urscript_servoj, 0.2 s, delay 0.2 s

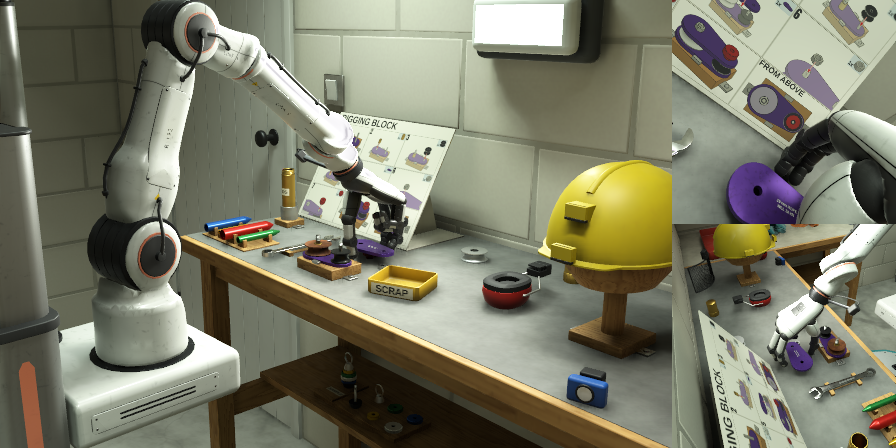R joints -7 13 114 -28 22 25, 660 68 27, -1 -1 -100, 100 -8 -1, 76, tips 21 17 177, 34 115 178, 9 115 178, -14 55 91, -30 56 84. Torso joints 457. Base. Camera -511 -1127 533, 64 72 -26, 74 -67 -1
servoj([-0.1244, 0.2257, 1.9841, -0.4913, 0.3793, 0.4394])
rq_move(112)
set_thumb([0.021, 0.017, 0.177])
set_index([0.034, 0.115, 0.178])
set_middle([0.009, 0.115, 0.178])
set_ring([-0.014, 0.055, 0.091])
set_little([-0.030, 0.056, 0.084])
set_torso([0.457])
set_base([0.000, 0.000, 0.0000])

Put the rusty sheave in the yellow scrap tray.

servoj([-0.1246, 0.1938, 1.9632, -0.4550, 0.4356, 0.3707])
set_index([0.033, 0.115, 0.178])
set_ring([-0.014, 0.057, 0.094])
